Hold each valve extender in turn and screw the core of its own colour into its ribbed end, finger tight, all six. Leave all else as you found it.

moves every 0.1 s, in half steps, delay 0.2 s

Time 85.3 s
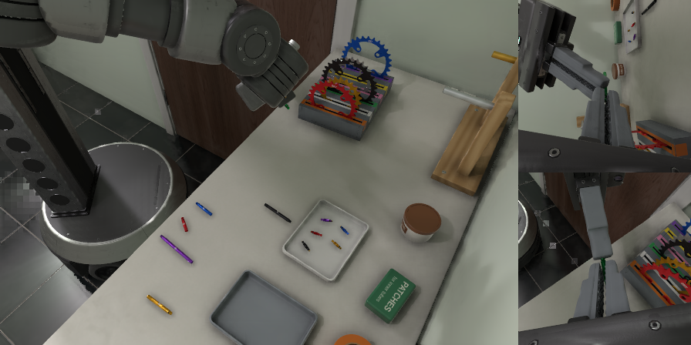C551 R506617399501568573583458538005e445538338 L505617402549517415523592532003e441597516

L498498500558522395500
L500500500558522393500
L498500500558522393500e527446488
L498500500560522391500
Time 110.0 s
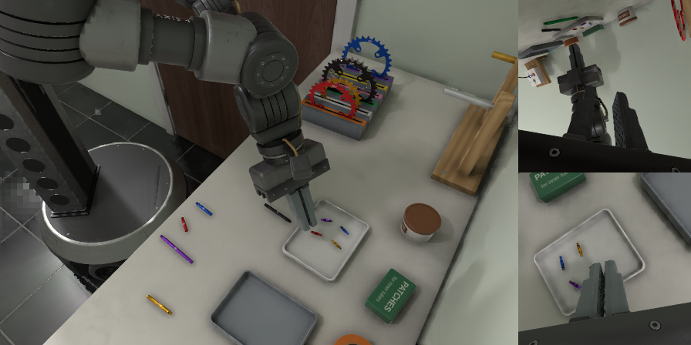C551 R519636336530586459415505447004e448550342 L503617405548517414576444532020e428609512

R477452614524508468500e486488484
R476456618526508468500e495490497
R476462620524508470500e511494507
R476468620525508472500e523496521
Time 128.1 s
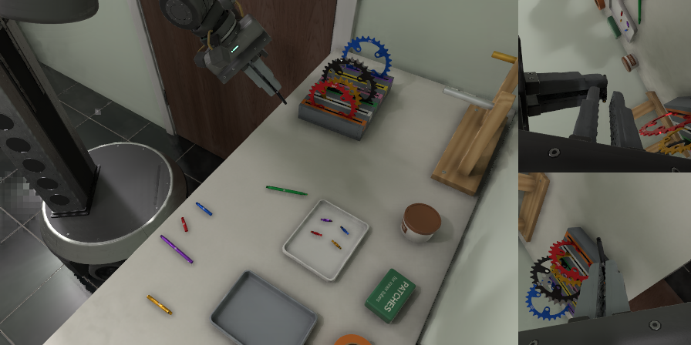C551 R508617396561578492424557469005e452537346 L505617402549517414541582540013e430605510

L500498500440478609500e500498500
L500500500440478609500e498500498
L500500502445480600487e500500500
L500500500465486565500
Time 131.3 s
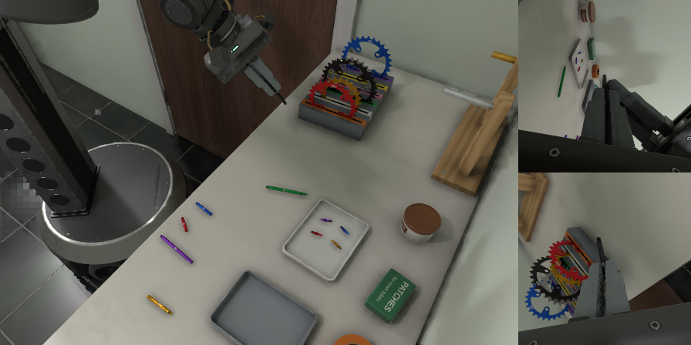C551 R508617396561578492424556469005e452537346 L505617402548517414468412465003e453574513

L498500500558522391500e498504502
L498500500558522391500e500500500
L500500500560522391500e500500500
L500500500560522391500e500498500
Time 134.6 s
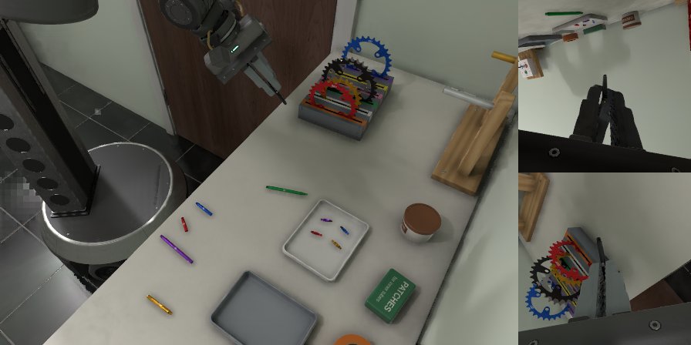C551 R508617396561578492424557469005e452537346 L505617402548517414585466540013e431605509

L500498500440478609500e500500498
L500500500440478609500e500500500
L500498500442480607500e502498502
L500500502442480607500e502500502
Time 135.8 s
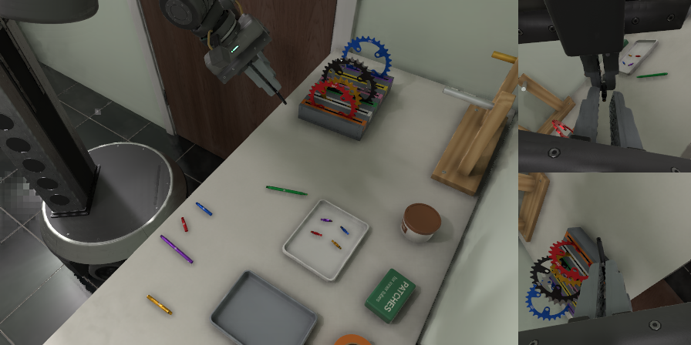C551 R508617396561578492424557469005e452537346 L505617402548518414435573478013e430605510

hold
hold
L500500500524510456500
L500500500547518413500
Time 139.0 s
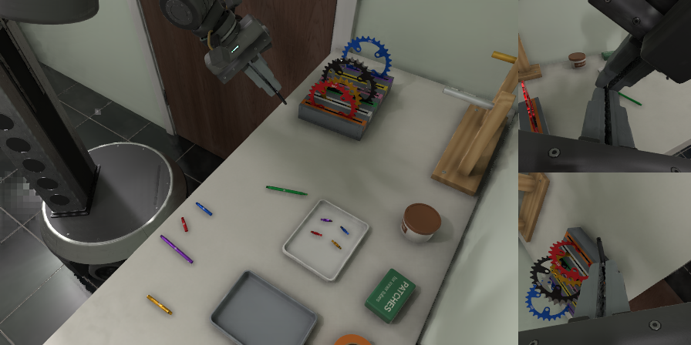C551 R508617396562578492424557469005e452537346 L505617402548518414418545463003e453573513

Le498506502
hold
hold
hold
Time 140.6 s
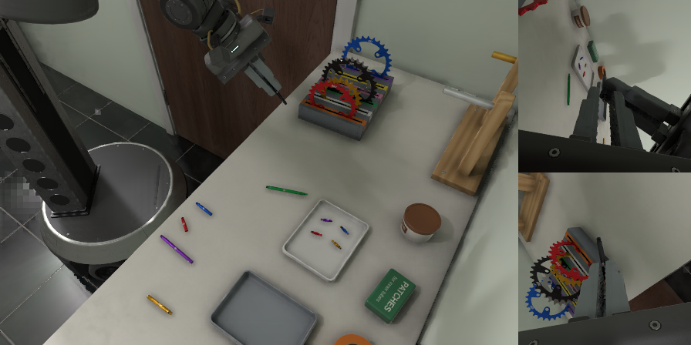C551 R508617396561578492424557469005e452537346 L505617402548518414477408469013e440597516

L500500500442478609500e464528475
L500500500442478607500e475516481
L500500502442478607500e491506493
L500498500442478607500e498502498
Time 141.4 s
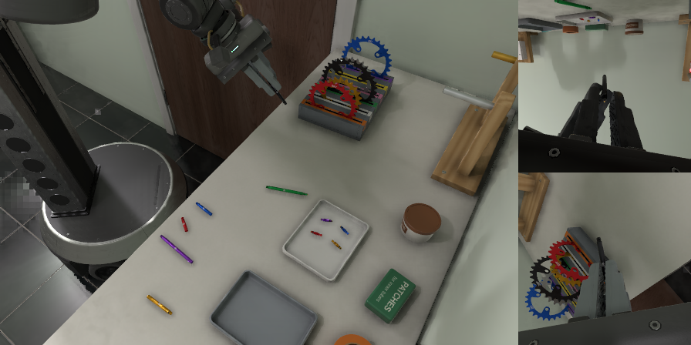C551 R508617396561578492424557469005e452537346 L505617402548517414588487547013e431605509

L500500500440480609500e500500500
L498500502442478607500e500500502
L500498502442478607500e503500504
L500498500440478607500e502498502
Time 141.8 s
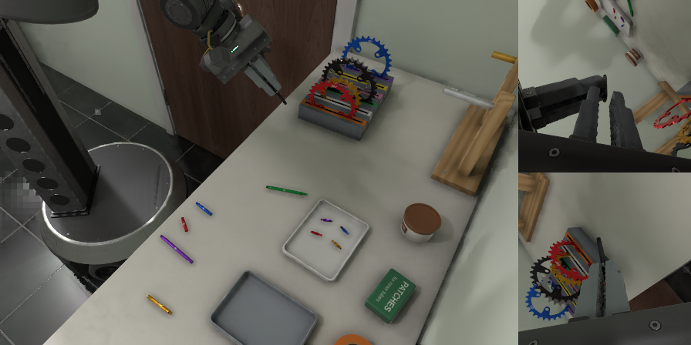C551 R508618396561578492424557469005e452537346 L505617402548517414549576543013e431605509

L500500500440478609500e500500498
L500500500440480609500e498500498
L498502500440480609500e500500500
L500500500445480602487e500500500
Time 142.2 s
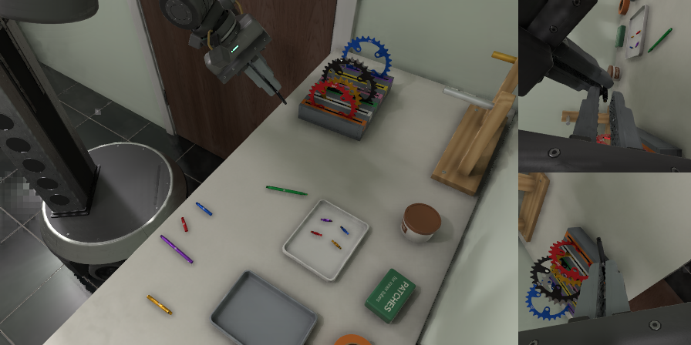C551 R508617396561578492424557469005e452537346 L505617402549517414484598511013e431605509

L500498500466486563500
L500500500487494524500e500500500
hold
L500500502500500500500
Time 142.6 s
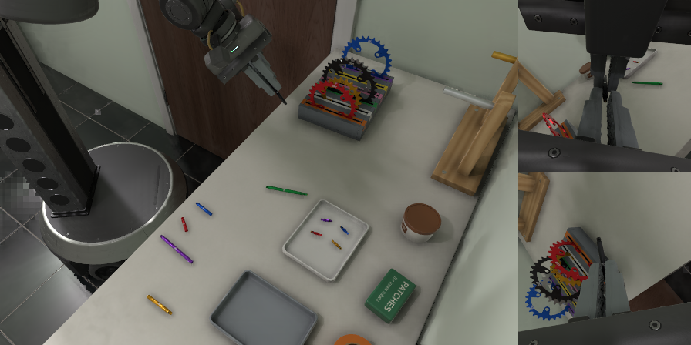C551 R508618396561579492424556469005e452537346 L505617402548518414428564472004e430605509

hold
hold
L500500500524510456500e507496505
L500498500547518413500
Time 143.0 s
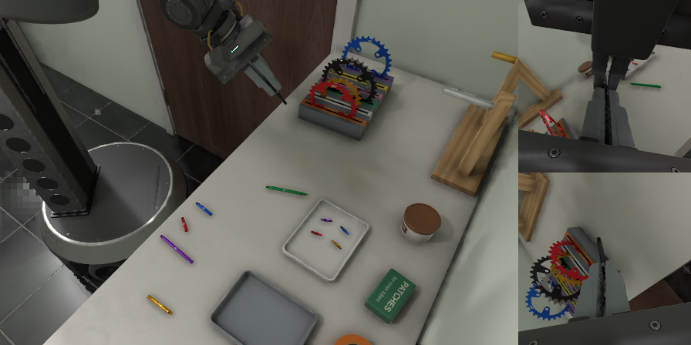C551 R508618396561578492424557469005e452537346 L505617402548518414428563472003e431605509

L500498500558522393500
L500498500558522393500e540466529
L498500500558522393500
L498500500560522391500e541456521
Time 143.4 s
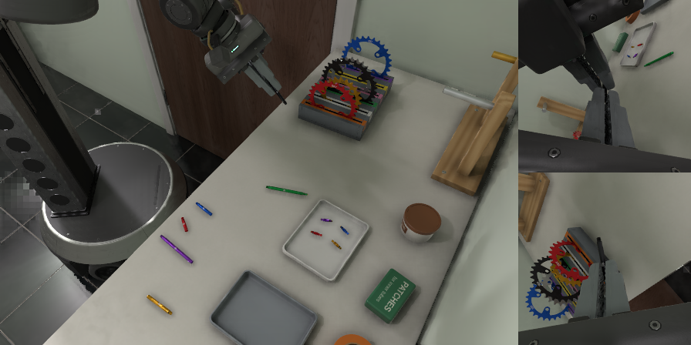C551 R508617396561578492424557469005e452537346 L505617402548518414484598511003e436601513

L498500500558522393500
L500498500558522391500e540450509
L500500500558522393500
L500498500560522393500
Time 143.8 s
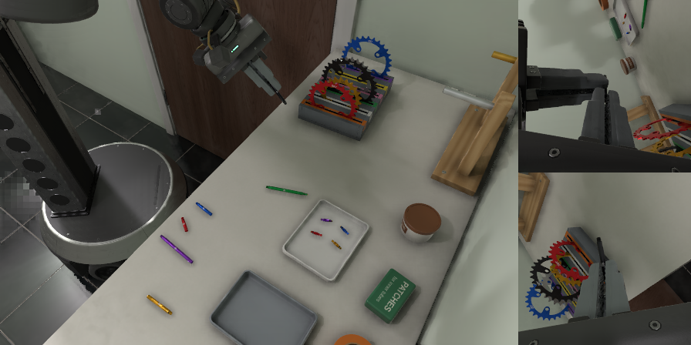C551 R508617396561579492424556469005e452537346 L505617402548517414550575543003e442594516

L498500500558520393500e529446494
L498500500558522393500
L498500500558522393500
L500500500558522393500
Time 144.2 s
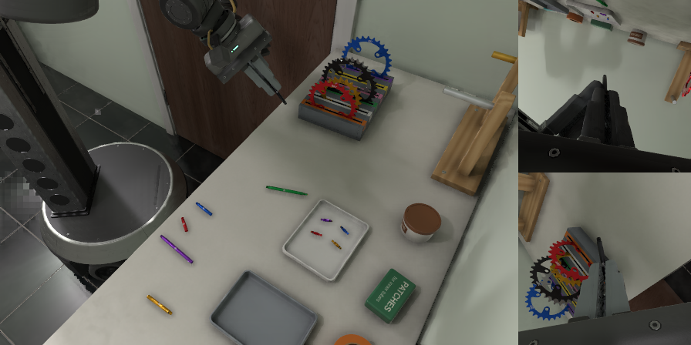C551 R508617396561579492424556469005e452537346 L505617402548517414588486546003e451581516

L500500500558520393500e512466484
L500500500558520393500e505484493
L498500500558522393500e502494498
L498498500558522393500e500500502
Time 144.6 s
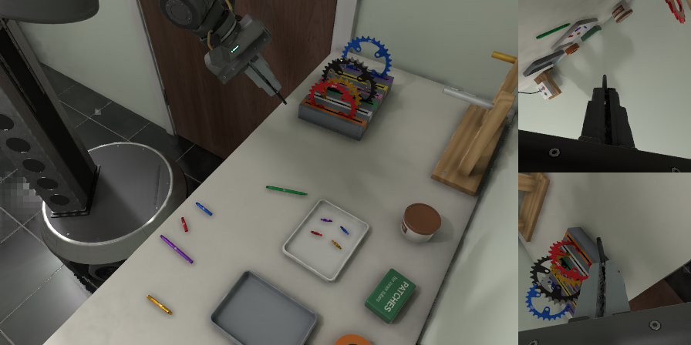C551 R508618396561578492424556469005e452537346 L505617402548517414551415512003e453574513

L498500500560522391500e500498500
L498500500558522391500e500500500
L500500500558522393500e500500500
L500500500560522391500e500502500
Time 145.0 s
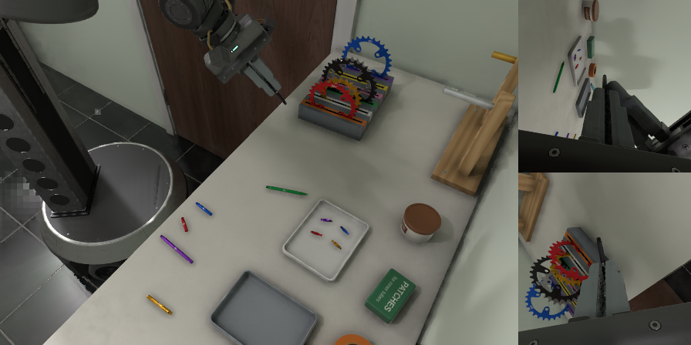C551 R508617396561579492424556469005e452537346 L505617402548518414487405473003e453574513

L500500500560522391500e500498500
L498500500558522391500e500500500
L498500500558522391500e500502500
L500500500558522391500e500502498
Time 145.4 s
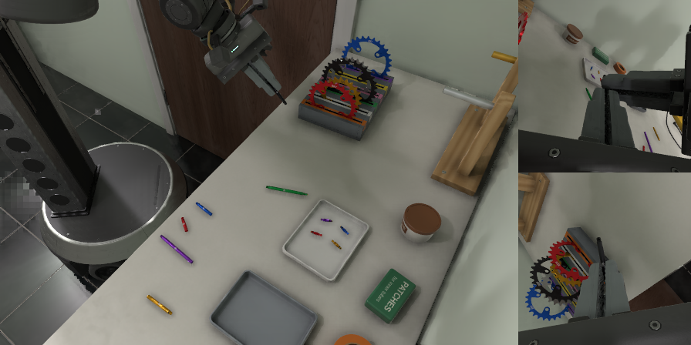C551 R508618396561579492424556469005e452537346 L505617402548518414420470449003e453573513

L500500500558522393500e500498500
L500500500557520397510e498502502
L498500500537514434500
L498500502513506476500
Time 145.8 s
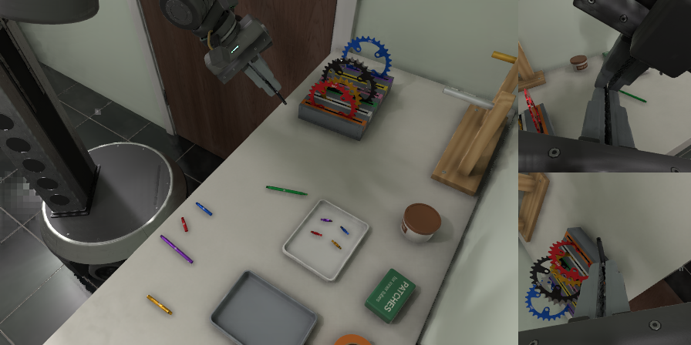C551 R508618396561578492424556469005e452537346 L505617402548518414419545463003e453573513

L500498502
L500500500500500500500
L500498500
hold
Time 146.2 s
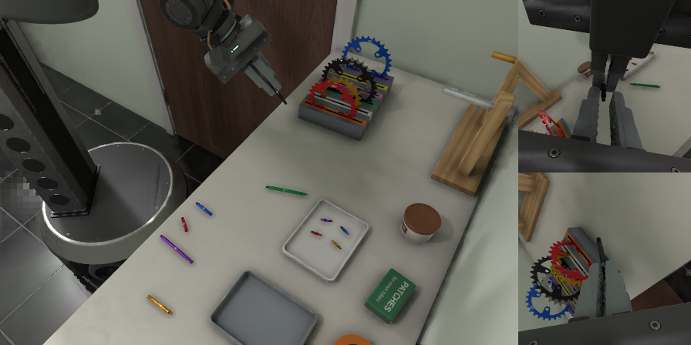C551 R508617396562578492424557469005e452537346 L505617402548518414428563472013e453573513

hold
L500500500
L500500500495498507500
L500500500476490544500
L500500500455484583500
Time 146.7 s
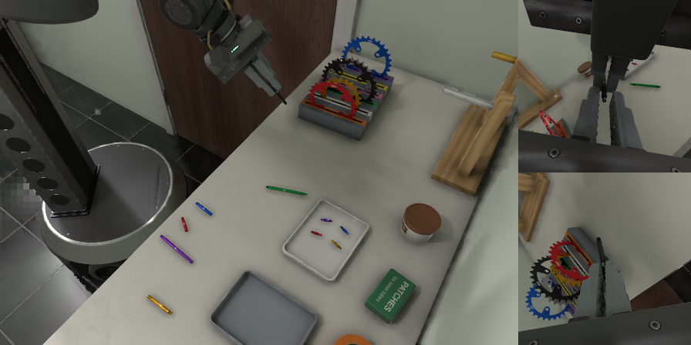C551 R508617396561578492424557469005e452537346 L505617402548518414427563472013e453574513

L500500500444480605500
L498500502442478607500
L498500502442478607500
L500500500440478609500
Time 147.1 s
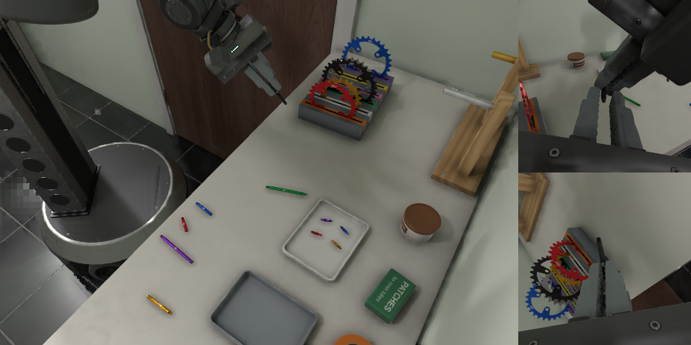C551 R508617396561578492424557469005e452537346 L505617401548518414413502452013e450583516

L502498500442478607500
L500500500442478607500
L498500500442478607500
L498500500440478607500
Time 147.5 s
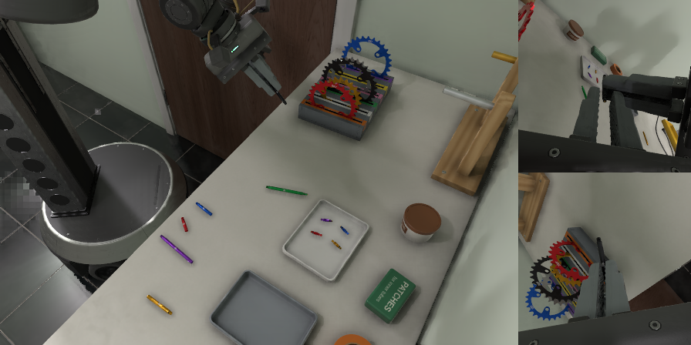C551 R508617396561578492424557469005e452537346 L505617401548518414450425457013e443594516

L500498500440478607500
L500500500440480609500
L500500502442480609500
L500500500442478607500e473518479
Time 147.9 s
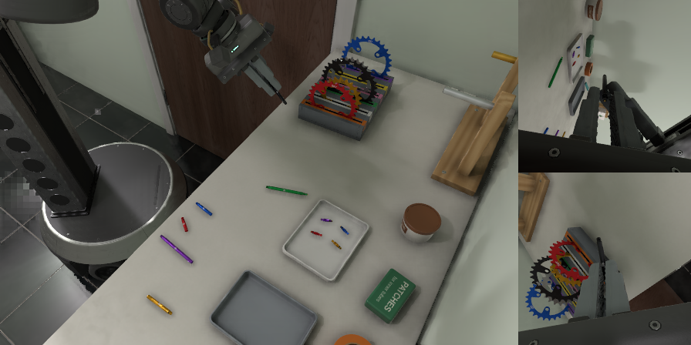C551 R508617396561578492424557469005e452537346 L505617401548517414516402489013e436601513

L500500500442478607500e491506491
L500498500442478605500e500500500
L500498502442478609500e502500502
L500498500442480607500e500500500
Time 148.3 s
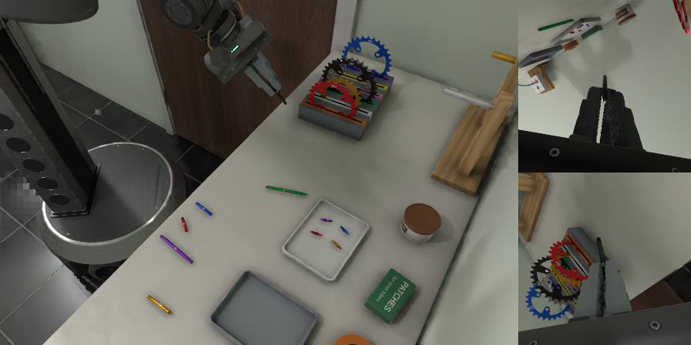C551 R508617396562578492424557469005e452537346 L505617402548517414582455537013e431605509

L500500500440480609500e500500498
L500500500440478609500e500500500
L500500500442478609500e500500500
L500500500442478607500e500500500
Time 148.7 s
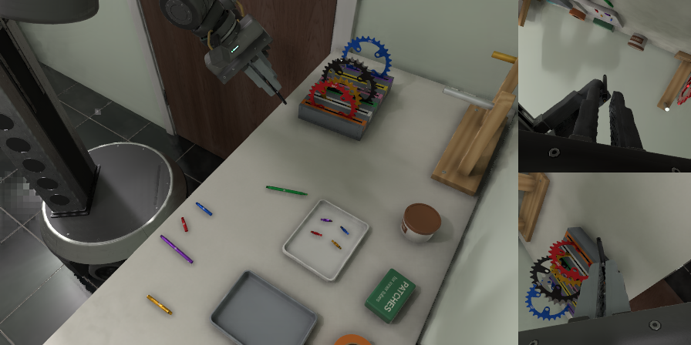C551 R508617396561578492424557469005e452537346 L505617402548517414576541551013e431605509

L500500500440478607500e500500500
L498500500440478607500e500500502
L498500502442480607500e503498504
L500498502440480609500e502498502
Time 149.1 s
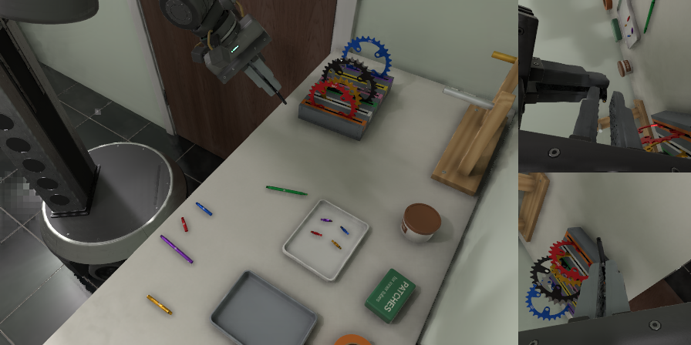C551 R508617396561578492424557469005e452537346 L505617402549517414514595527013e431605509

L500498500442478607500e500500498
L500500498445480600487e497502496
L498500500465486565500
L500500502
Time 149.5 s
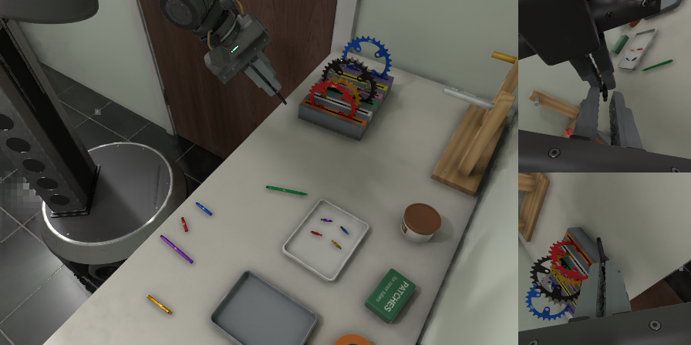C551 R508617396561578492424557469005e452537346 L505617402548517414448585488013e431605509

L500498500499500504500
hold
hold
R498500500500500500510
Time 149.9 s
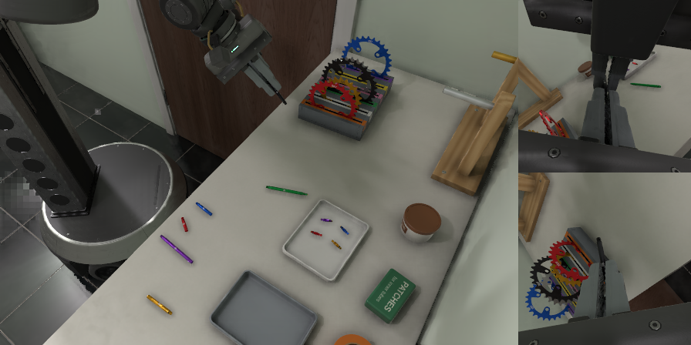C551 R508617396562578492424557469005e452537346 L505617402548518414428563473003e430605509

R498500500500500500508
hold
hold
hold
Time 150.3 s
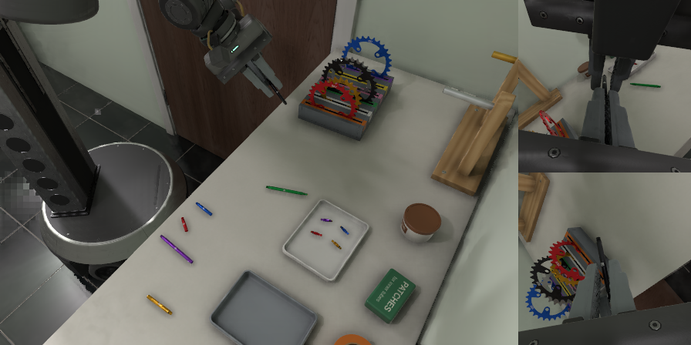C551 R508617396562578492424557469013e452537346 L505617402548518414428564473003e430605509

R504504499
R508510499500500500487
hold
R504504499
L498496500
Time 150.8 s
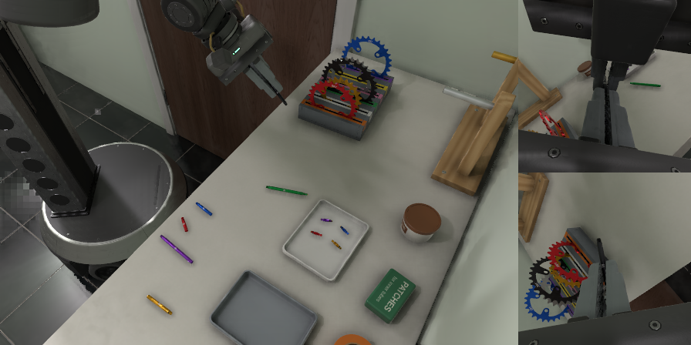C551 R509619396561578492424557469005e452538346 L506617402548518414428563473003e430605509

hold
hold
L498496500520508457500
L498496500545518415500
L498496500556522395500
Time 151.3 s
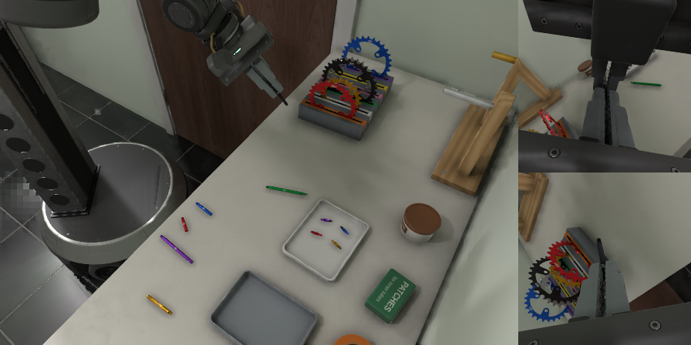C551 R509619396561578492424557469005e452538346 L506617402548518414428564473003e430605509

L496496501556524393500
L496496499558524391500
L496496499558522391500
L498496498556522393500e538456515
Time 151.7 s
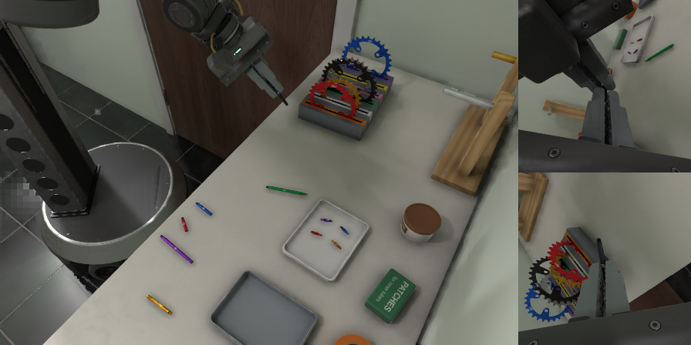C551 R509619396561579492424557469005e452538346 L506617402549518414482598510003e437601513

L498496498556524393500
L498496500558522393500
L496496501558522393500e534448501
L496496501558522393500
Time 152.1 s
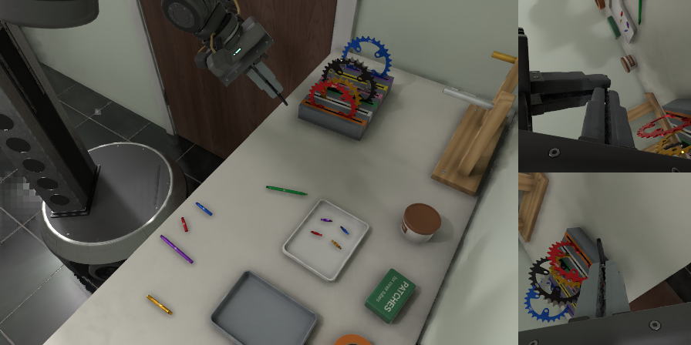C551 R509619396561578492424557469005e452538346 L506617402548517414555570545003e444592516

L496496499558524393500
L496496499558524391500e524444485
L498496498556522393500
L498496498558522393500e514460484
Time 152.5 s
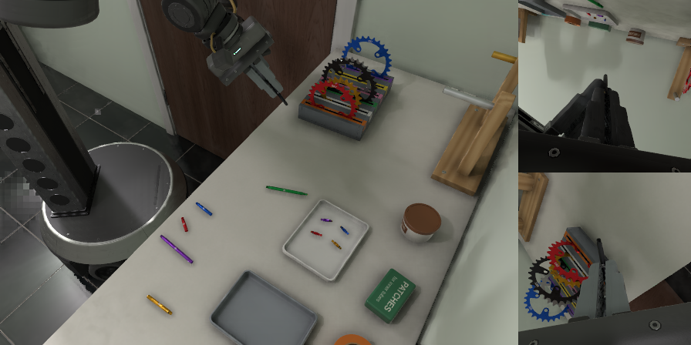C551 R509619396561579492424557469005e452538346 L506617402548518414588490547003e450582516

L496498499558522393500e507482493
L496496501558524391500e504494497
L496496501556524391500e500500500
L498496500558522391500e500500500
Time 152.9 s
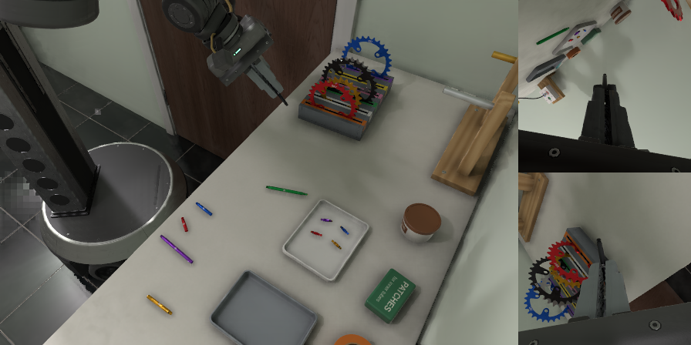C551 R509619396561579492424557469005e452538346 L506617402548518414548413509003e453574513

L498498498558522393500e500500500
L498496498556522393500e502500498
L498496500556522393500e500502502
L496496501556522393500e500502502
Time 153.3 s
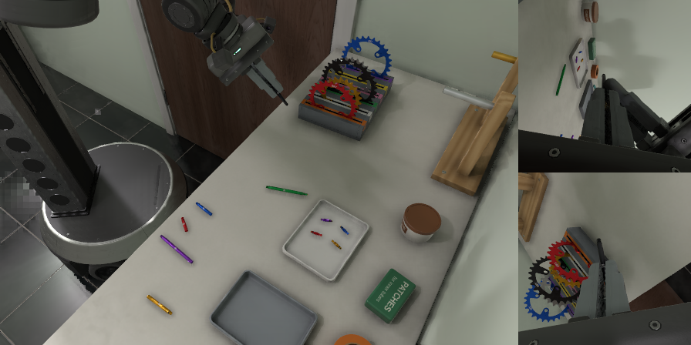C551 R509619396561578492424557469005e452538346 L506617402548518414483406470003e453574513

L498496500556522393500e500502502
L496498501558524391500e500502500
L498496498558524391500e500500500
L498496498556522393500e500500500
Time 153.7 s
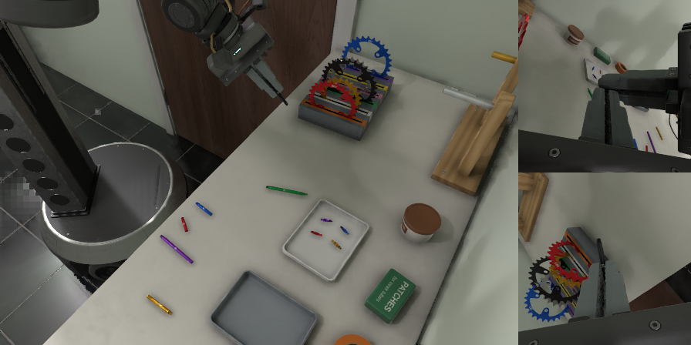C551 R509619396561578492424557469005e452538346 L506617402548518414419472448003e453574513

L496498501558522391500e500500500
L496496501558524391500e503490495
L498496498558524391500
L498498498558522393500e506470483
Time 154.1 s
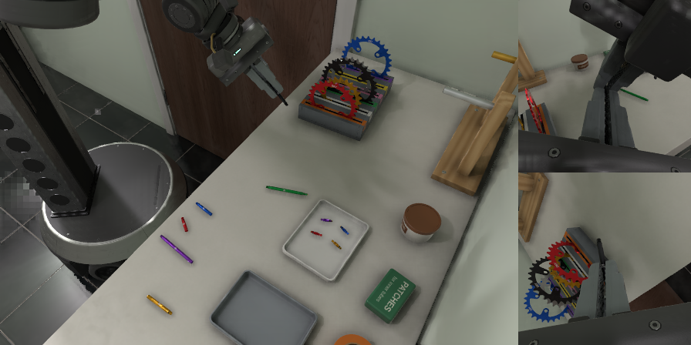C551 R509619396561579492424557469005e452538346 L506617402549518415419546463003e453574513

L498498500555520398500
L498498500535514435500
L498498500513506474500
R500500500 L498498500501502496500
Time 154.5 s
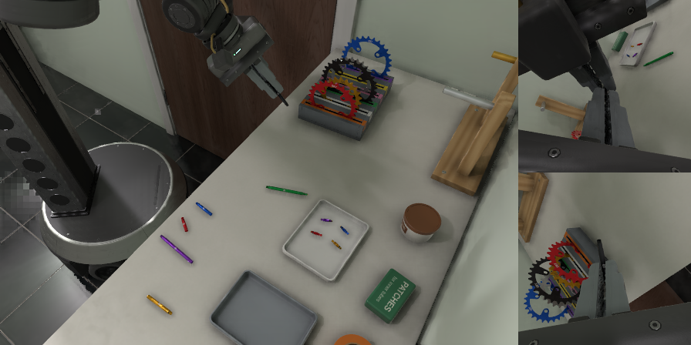C551 R509619396561578492424557469005e452538346 L506617401549518415473596504003e454568509

hold
L498498500500500500517
hold
hold
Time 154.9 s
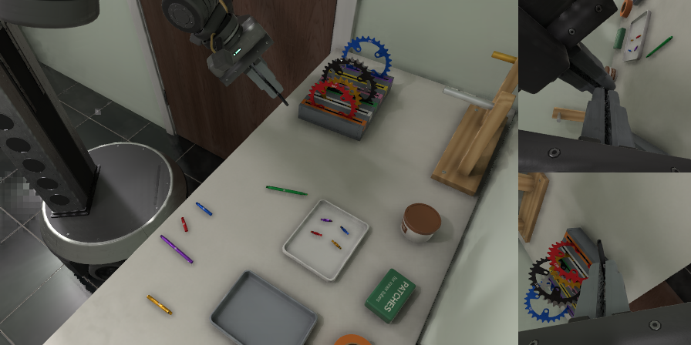C551 R509619396562578492424557469005e452538346 L506617401548518414484598511003e455566508

hold
R502500498
R506504483
R511508462
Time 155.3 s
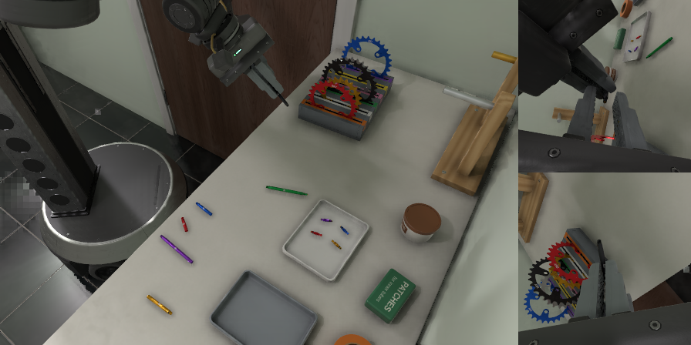C551 R509619395561578492424557469005e452538346 L505617401549518414484598511020e455566508

R512516438494496503500
R508524414485490506500 L500500500497500505500
R500536395462478515500e476500475 L497498505482494533500
R492546380439468524500e497498496 L493496511464488563500
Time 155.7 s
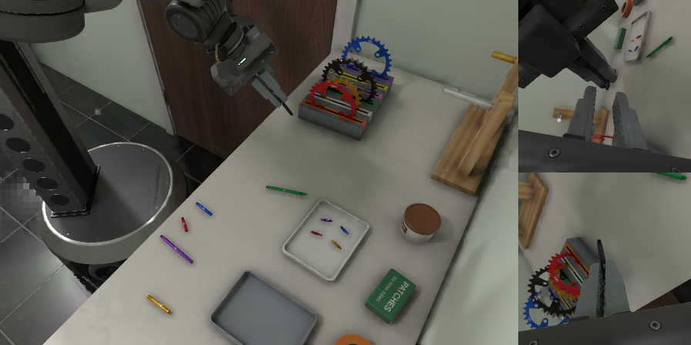C551 R511621388561579491423555467005e448540341 L505617402549518414484598511020e455566508

R486556381430460532500e512500511 L493496511453482585500
R481566390432462535500 L497498510450482594500
R481570408453474527500 L497498505448482594500
R483570432476486515500 L496498503448480594500
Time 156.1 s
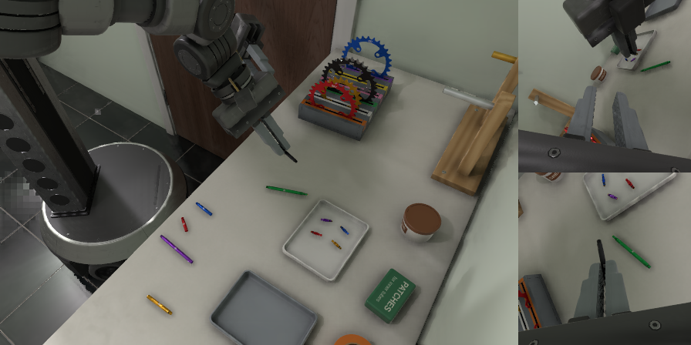C551 R510630365552581473428525436005e445540339 L504616403549517414448585488020e454571513

R488562459 L494498501448482594500
R493548481 L496496503448482596500
R497528496498500500500 L499498504448482596500
R498512500498500500510 L499498506452482589500
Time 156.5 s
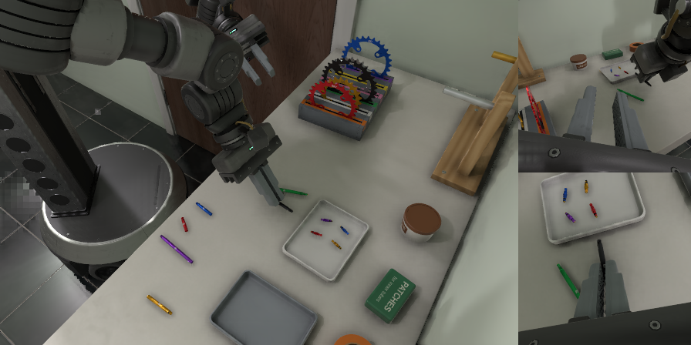C551 R507645349546580461435500424005e446546340 L504616403548518414413523456020e451581519

R498504502500500500509 L499500504467488557500
hold
R500500500 L500498498498498502500
hold
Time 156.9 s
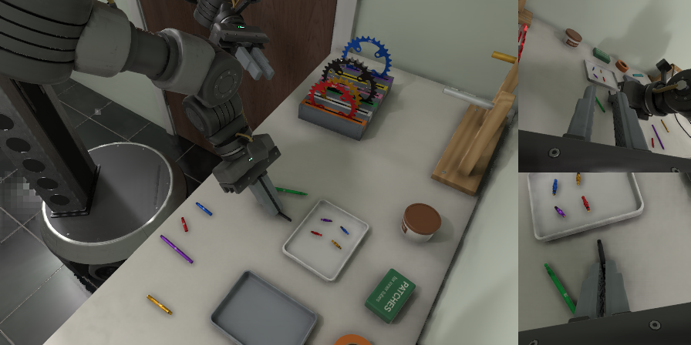C551 R507649349546580461435500424013e446549340 L503616404548517414425457450020e446590521

hold
hold
R506478499 L498500500479494539500
R516454496498502498500 L498500500458486576500
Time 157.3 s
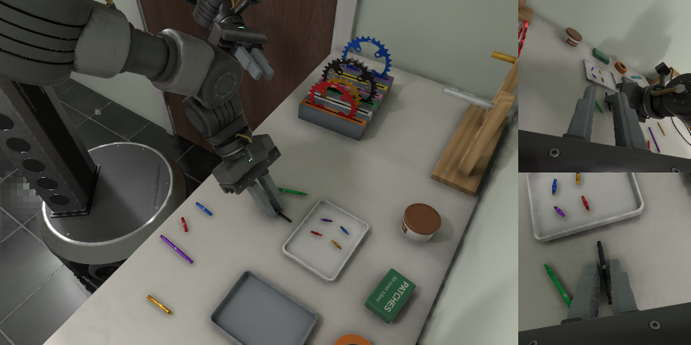C551 R507649349546580461435500424014e446549340 L503616404548518414426457449020e446590521

R539442491493512495500 L498500502448480596500
R562446483486522490511 L498498502448480596500
R584466476477532483500 L501498504448482596500
R595488473473538477500 L501500504446480596500
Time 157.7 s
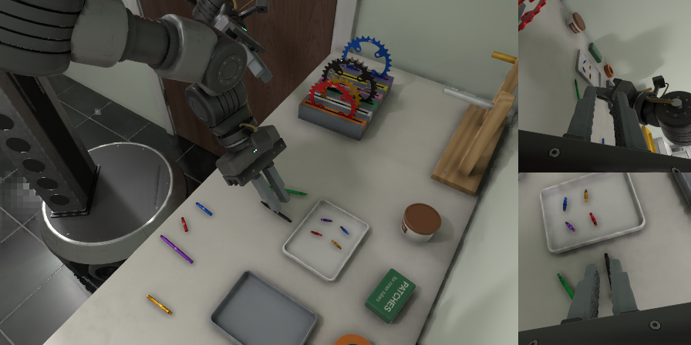C551 R511641348546578458433500426014e447546341 L503616404548518414457419460020e442596520

R585512474475532481500 L500500502448480596500
R565524477482520486500 L500500500450482592500
R542530480491510491500 L498498500453484585500
R524532485 L496498499460486574500
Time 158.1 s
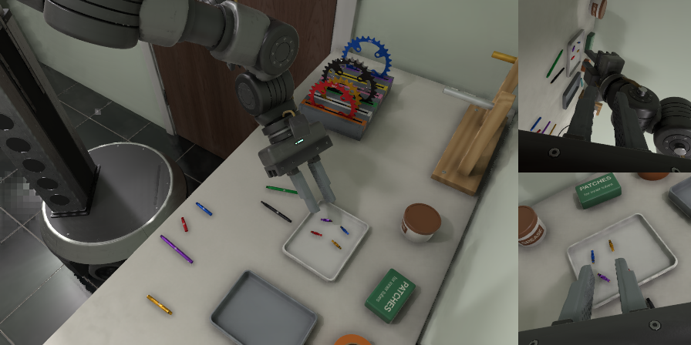C551 R530639342542563435417499445025e461555363 L503615405548517414533405499020e432606515

R511520490 L500498500476490544500
R504508497 L500500500492496515500
hold
hold
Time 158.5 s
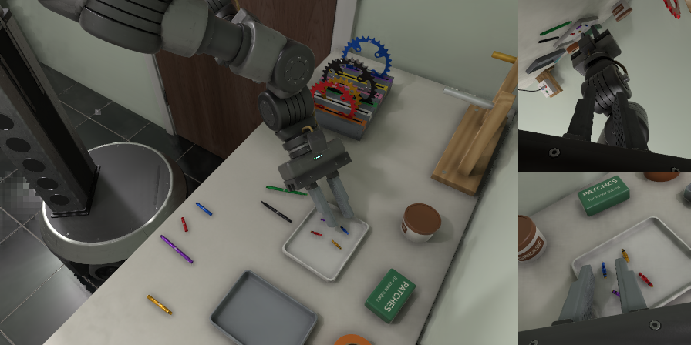C551 R535644339542560432415500447025e462560368 L503615404548517414567429523020e428608511

R502504498500500500489
R505508493 L500500500500500500500
R507512493
R507512493
